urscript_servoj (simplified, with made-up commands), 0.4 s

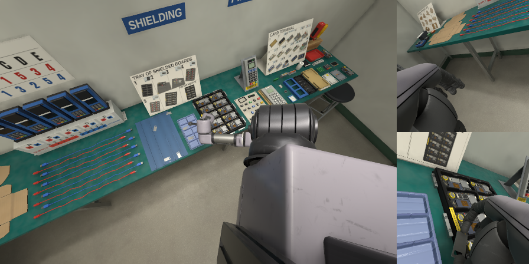R joints -24 20 93 -20 -75 108, 244 -504 34, 3 -2 -100, -6 -100 2, 20, tips 15 22 109, 23 70 110, 5 45 64, -12 42 57, -28 39 52. L joints -43 43 134 9 -52 37, 299 360 194, 0 0 -100, -100 0 0, 96, tips 15 12 123, 26 -105 124, 5 -106 125, -16 -106 122, -40 -102 103. Torso joints 614. Base. Head -76 66. Camera 174 -58 900, 10 -40 -91, -97 -24 0
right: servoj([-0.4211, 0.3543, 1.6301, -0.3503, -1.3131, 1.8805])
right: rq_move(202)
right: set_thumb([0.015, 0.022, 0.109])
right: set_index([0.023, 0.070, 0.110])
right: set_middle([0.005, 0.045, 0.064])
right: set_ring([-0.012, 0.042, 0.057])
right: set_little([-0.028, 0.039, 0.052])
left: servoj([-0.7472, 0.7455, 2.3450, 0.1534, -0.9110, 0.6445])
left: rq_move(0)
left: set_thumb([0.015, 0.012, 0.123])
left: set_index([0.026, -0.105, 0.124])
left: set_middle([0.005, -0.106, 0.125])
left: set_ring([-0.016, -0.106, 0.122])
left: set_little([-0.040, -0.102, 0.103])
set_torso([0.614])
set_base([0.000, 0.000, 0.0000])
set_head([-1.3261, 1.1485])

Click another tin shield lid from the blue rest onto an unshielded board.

right: servoj([-0.4676, 0.4575, 1.6209, -0.1844, -1.4324, 2.1380])
right: rq_move(242)
right: set_thumb([0.016, 0.026, 0.107])
right: set_index([0.023, 0.066, 0.109])
right: set_little([-0.027, 0.039, 0.052])
left: servoj([-0.7454, 0.7422, 2.3453, 0.1533, -0.9133, 0.6410])
set_head([-1.3250, 1.1484])
